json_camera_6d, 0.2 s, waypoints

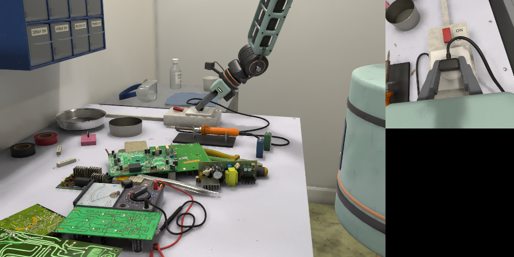R 15 -66 1269, -72 60 36, 20 -32 93, 33. Camera 388, 0 -95 -31
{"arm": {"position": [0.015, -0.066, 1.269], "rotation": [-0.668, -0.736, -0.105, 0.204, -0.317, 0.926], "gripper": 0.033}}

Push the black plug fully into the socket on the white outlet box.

{"arm": {"position": [0.015, -0.068, 1.267], "rotation": [-0.668, -0.737, -0.105, 0.204, -0.317, 0.926], "gripper": 0.046}}
